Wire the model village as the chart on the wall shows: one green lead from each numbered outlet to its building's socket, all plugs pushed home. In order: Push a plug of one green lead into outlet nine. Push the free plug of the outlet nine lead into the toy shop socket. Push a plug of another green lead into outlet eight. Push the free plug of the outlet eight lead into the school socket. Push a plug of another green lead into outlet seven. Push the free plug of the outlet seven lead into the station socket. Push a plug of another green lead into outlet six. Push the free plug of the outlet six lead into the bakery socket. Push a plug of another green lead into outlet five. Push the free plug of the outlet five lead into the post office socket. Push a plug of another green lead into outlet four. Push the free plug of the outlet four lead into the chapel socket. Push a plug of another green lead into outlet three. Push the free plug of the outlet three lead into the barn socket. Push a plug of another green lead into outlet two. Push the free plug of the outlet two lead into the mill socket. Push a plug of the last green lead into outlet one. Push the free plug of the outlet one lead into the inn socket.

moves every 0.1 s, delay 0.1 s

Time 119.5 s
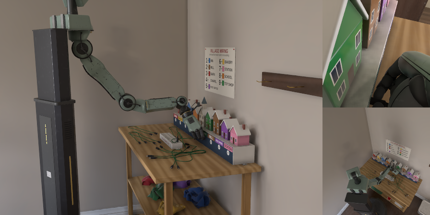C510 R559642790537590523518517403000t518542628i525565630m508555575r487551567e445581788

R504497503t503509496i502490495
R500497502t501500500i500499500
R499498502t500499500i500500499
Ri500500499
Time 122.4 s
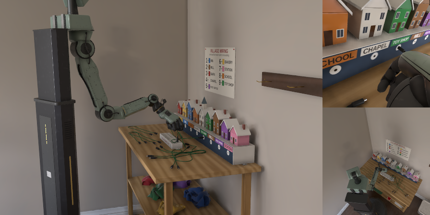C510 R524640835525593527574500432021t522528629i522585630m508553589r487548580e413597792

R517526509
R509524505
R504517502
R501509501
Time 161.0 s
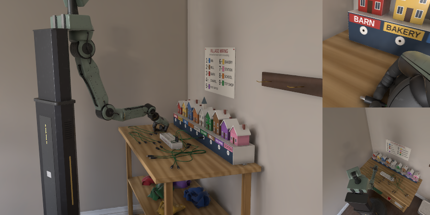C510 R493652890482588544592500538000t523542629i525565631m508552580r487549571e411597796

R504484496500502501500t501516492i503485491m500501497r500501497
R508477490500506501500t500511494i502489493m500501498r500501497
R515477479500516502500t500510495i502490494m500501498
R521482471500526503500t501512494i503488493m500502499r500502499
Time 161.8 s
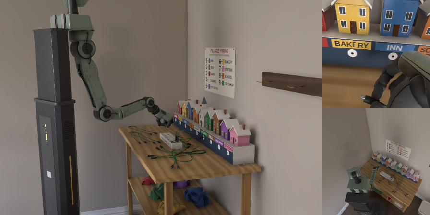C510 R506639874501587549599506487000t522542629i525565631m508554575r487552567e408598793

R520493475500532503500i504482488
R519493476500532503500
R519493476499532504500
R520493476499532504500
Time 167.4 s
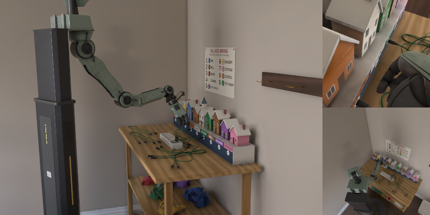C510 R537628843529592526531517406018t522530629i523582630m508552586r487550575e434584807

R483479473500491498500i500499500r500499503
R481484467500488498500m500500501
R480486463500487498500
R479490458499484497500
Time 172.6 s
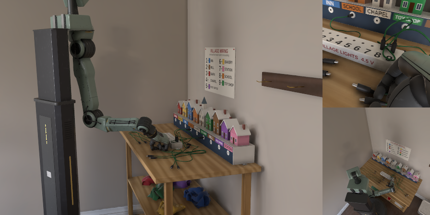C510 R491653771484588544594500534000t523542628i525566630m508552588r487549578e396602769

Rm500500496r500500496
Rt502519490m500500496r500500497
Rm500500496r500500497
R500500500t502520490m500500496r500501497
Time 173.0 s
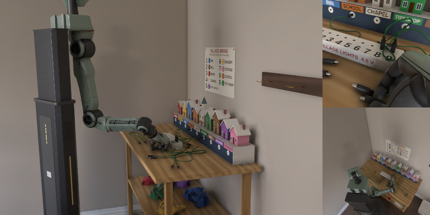C510 R491653771484588544594500534000t523542628i525566630m508552583r487549573e396602769

R499497501498499499500
R499491501496499497500t501518491i503483490m500500496r500501497
R500479501493499494500t501514493i503486492r500501497
R502467502488500491500t500510496i501490495m500500497r500501497
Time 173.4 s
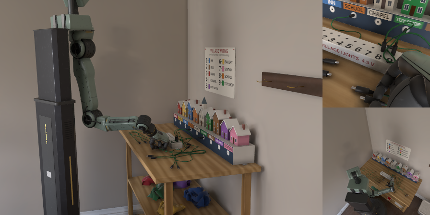C510 R492648771488592538593497536000t523543629i525566631m508552578r487550570e394602770

R507458503484503491500t501511494i503488493m500501497r500501497
R511453503482507492500t501514493i503487492r500501498
R514449503482510492500t502516491i503484490m500502499
R515446503484514491500t502518490i501483489
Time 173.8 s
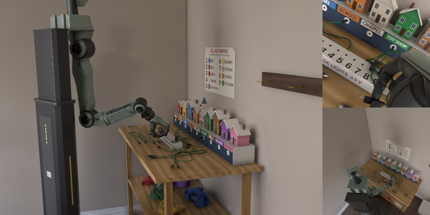C510 R496628771503599513596494527000t523543629i526566631m508553575r487551567e390602773

R516444502487518489500t503520489i503481488
R515443502490520487500
R514442502494521485500i504481487
R513442501497522484500
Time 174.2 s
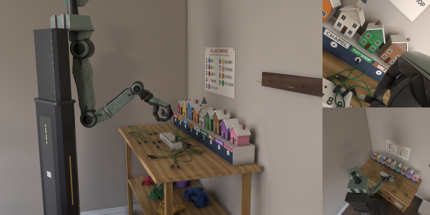C510 R504602771522597494597478499000t523543629i525566631m508554576r487551567e391602774

R511442500501524481500
R510440500504524479500
R508438500507524477500
R507436500510524474500
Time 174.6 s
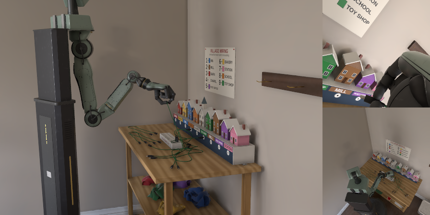C510 R509575771548587486579451464000t523543629i525566632m508554576r487551567e397602776

R505433500512522471500
R502430501515521468500
R500431500517519467500
R500434500517516467500
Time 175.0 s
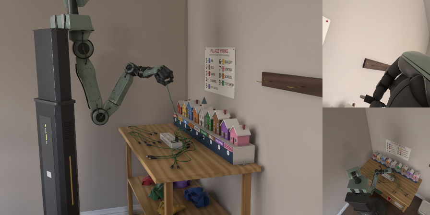C510 R511543770578560482534436431000t523543629i525566632m508554576r487551567e406600782

R500439500516512470500
R500445501514509473500
R500451500513507475500
R500456500512506478500
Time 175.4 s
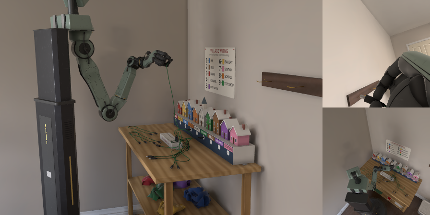C510 R511516770594526479496447415000t523543629i525566632m508554576r487551567e419596789

R501460500510504481500
R501463500509503482500
R500467500508502484500
R500469501507501486500
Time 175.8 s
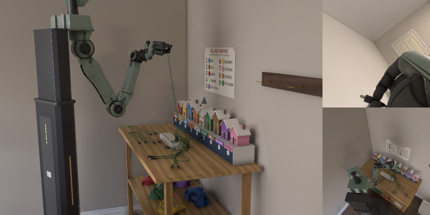C510 R512499770597503476479463409000t523543629i525566632m508554576r487551567e429590795

R500470501507501487500t502517490i503482488
R500472500507500488500t502513493i503486491m500500499r500501500
R500474500506499489500t501509496i502490494r500501499
R500475499505499491500t501510495i502489493r500501500
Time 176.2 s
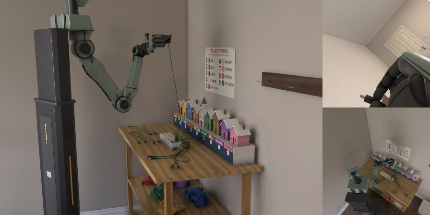C510 R512485771596488476473477406000t523543629i525566631m508554575r487552567e438584799

R500474499504498492500t501509496i502490494
R500474500504496493500m500500501r500500501
R500472500504495493500
R499468499504495492500
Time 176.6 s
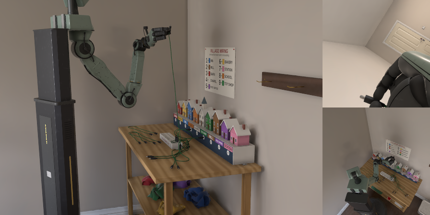C510 R512473771595478479476486404000t523543629i525566631m508554575r487552567e446577802

R500461499505494491500
R500454499505493489500t501510495i502489493
R500451499505492489500t501509496i502490494
R500452499504492490500t501511495i502488493r500499500
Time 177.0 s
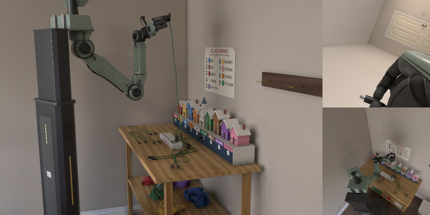C510 R512453770593465487485497401000t523543629i525566631m508554576r487552567e459564805

R499463499502494492500t501513493i503486491
R499477499501497495500t502515492i504485490
R500489500500498498500t502517491i504483489
R500496500500499499500t501513494i503487492m500500499
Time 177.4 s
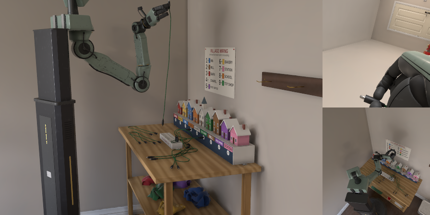C510 R512441770590458492491500400000t523543629i525566631m508554576r487552567e465555806

Rt501509496i502490494r500501499
hold
hold
Rm500500501r500500501
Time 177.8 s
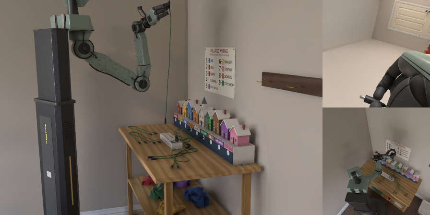C510 R512441770590457492491500400000t523542629i525566631m508554575r487552566e465555805

hold
R500500502
R499500505500499500500
R499500510500497500500
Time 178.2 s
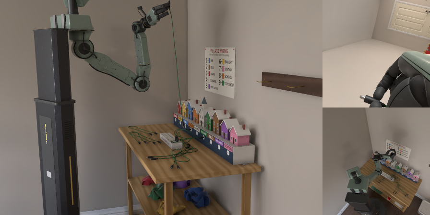C510 R512441771590457492492500400000t523542629i525566631m508554576r487552567e465555806

R498500516500496500500
R498500522500495500500
R498500527500494500500
R497499531500493500500
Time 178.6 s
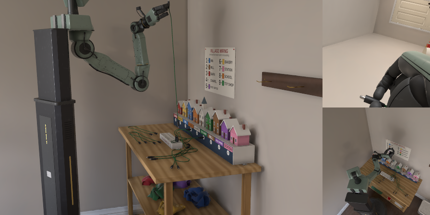C510 R511441781591458499499500400000t523542629i525566631m508554576r487552567e462555812

R497499534500492500500
R497500537500491500500
R497500542499490500500
R496500549499489501500
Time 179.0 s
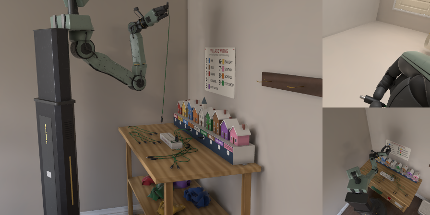C510 R510441798590458511512500401000t523542629i525566631m508554576r487552567e457555822

R496500556498488502500
R496501561497488503500
R496504564496488504500t501510495i503489493
R496511566495488505500t501512494i503487492
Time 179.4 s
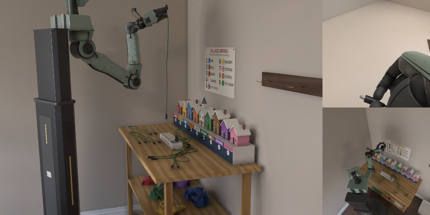C510 R509442825588463528530497405000t523542629i525566631m508554576r487552567e447554835

R496520568493488506500t501514493i502485490
R496526567491489507500t502516492i501483489
R497527565490490507500t502518490i502482487
R497526560488492506500t503520489i503480486
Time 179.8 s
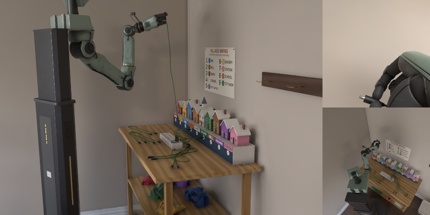C510 R507453856586476546545490411000t523543629i525566631m508554576r487552567e435558842

R497527555484494505500
R498527549482496505500
R498527544481497504500t502518490i504482487
R498527540480497504500i504481487
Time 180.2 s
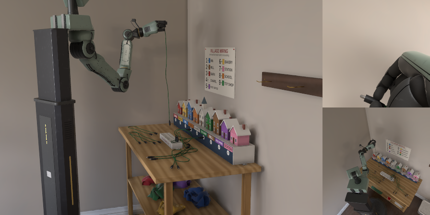C510 R507466879584496555552472419000t523543629i525566631m508554576r487552567e428561845

R498528537480497503500i504482487
R498524534481498502500t503518490i504481487
R499518530481499501500t502515492i503484489m500500499r500500499
R499514523482499500500
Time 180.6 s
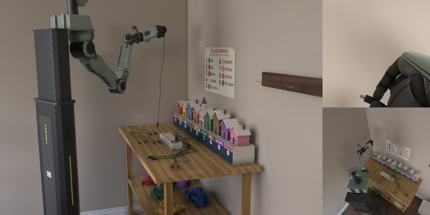C510 R506477894582516555555451432000t523543629i525566632m508554575r487552567e424563846

R499513516483500500500t502513494i503486491
R501514506485501499500t501512494i502487491
R505515494487502499500t501509496i502490493
R511521480487504499500i501489493
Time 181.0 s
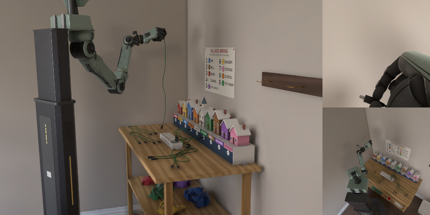C510 R507484897583528548553436444000t523542630i529566631m508554575r487552566e423565844

R517528466486506499500m500500501r500500501
R521536457484509500500t502510495
R524540451482510501500t502512494i503487492
R525544451479511502500t502514493i503485490
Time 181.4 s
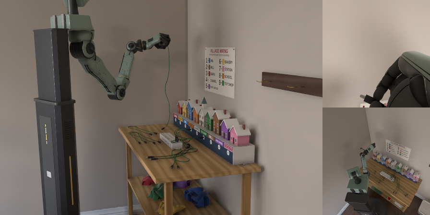C510 R516500878588538529547424456000t523542629i525566631m508554575r487552567e424575832

R525548454477511503500t502516492i504484489
R524551457477510504500t502518491i504482488
R523553459476510506500t502520489i504480486
R523554459476509508500
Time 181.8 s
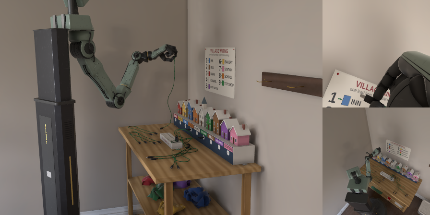C510 R526523857587549500548415478000t523543629i525566632m508554576r487552567e423585817

R522555460476509509500
R519557461475508510500t502518490i504482487
R514559462475507510500i504481487
R509559461476506511500t503519489i505480486
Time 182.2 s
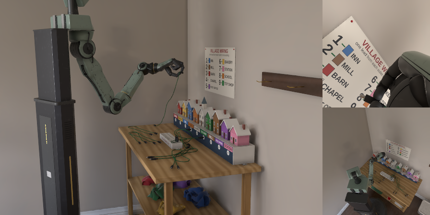C510 R534549838577556470559419503000t523543629i525566632m508554576r487552567e419592805

R505559459476505512500t502518490i504482487
R501558458476505512500t502515492i504484489
R496559457477504513500t501511495i503488492m500500499r500500499
R488558460478503513500t501509496
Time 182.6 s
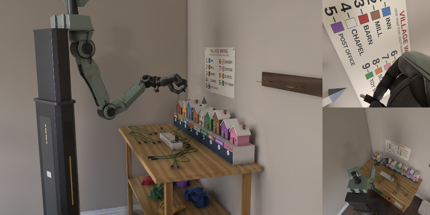C510 R534575818564554445574438525000t523543629i526566632m508554575r487552567e411597793

R479559465478501513500i502489493
R473561474478498514500i497489493
R470564484479496515500m500500501
R473567490482496515500r500500501
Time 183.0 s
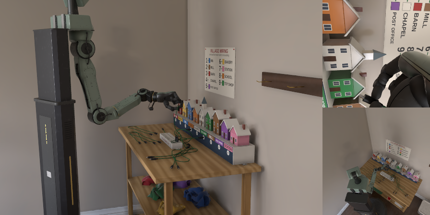C510 R522602806555545429584466543000t523542629i525565631m508554575r487552567e396602783

R479569489486498515500t502510495
R489560483490502513500t502513494i503488492
R501544477494505510500t502515493i503486491
R508528478497506507500t502516492i502484489
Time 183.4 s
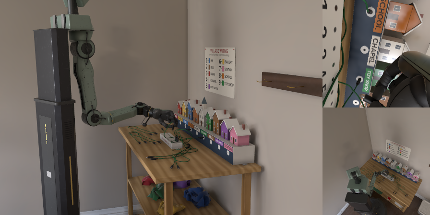C510 R516627798545542421588491546000t523542630i529565631m508554576r487552567e393602780

R508515485499504504500t503518490i500482487
R505506492500502502500t504520489i503481486
Rt503518490i504482488
Rt502514493i503486491m500500499r500500499
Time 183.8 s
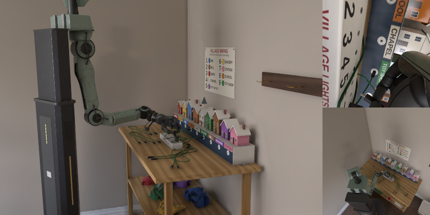C510 R519632793540543419591495542000t523543630i525565631m508554576r487552567e395602781

Rt502509495i502490493
R500500500
R499501499498500501500
R498503499495500502500i502490494
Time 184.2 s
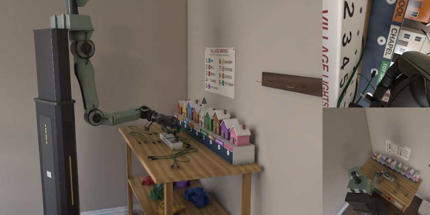C510 R518632793540542418591496542000t523542629i525565631m508554575r487552567e395602781

R499505500492499503500
R499508500491499504500
R499508500493500503500
R500506500
